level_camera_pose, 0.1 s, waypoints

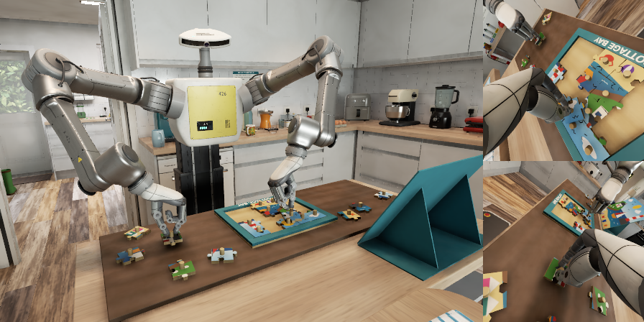R -200 363 709, 0 100 -1, 92 1 39, 0, tips 16 38 134, 18 61 136, 7 47 75, -10 44 67. L 136 343 813, 29 96 -7, 90 -24 35, 0, tips 18 -45 133, 18 -59 134, 7 -47 78, -11 -44 69. Base. Camera 412, -1 24 97, 100 3 0
R450591427500600499592501539000t500500500i500500500m500500500r500500500 L534586453529596493590476535000t500500500i500500500m500500500r500500500 B500500500

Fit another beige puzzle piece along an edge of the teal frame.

R450589427500600500592499539000t501506498i501495498m500500498 L534585454t499501501i499499501m500500503r500500503
